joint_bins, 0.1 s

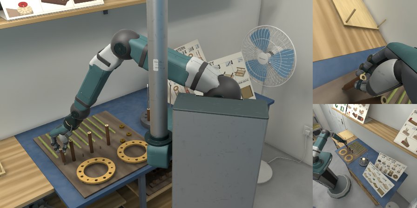R joints -82 62 87 -6 0, 133 643 942, 0 0 -100, 14 99 0, 7, tips 15 36 125, 24 58 126, 7 58 125. Torso joints 825. Base. Camera -846 -12 1764, 85 21 -48, 23 -97 -2

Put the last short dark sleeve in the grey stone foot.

128 121 132 132 128 0 128 128 128 128 128 128 128 128 128 128 128 128 128
